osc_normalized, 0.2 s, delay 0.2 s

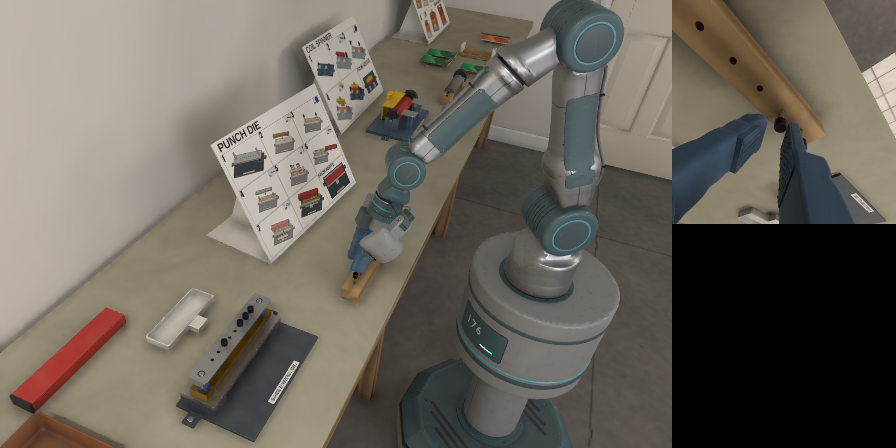R 448 -141 64, 30 -4 -95, 29 96 5, 19. Base. Camera 940 584 820, -41 -69 -60, -88 47 6

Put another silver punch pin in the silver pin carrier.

[0.000, 0.000, 0.000, 0.000, 0.000, 0.000, 0.57, 0.000, 0.000, 0.000]
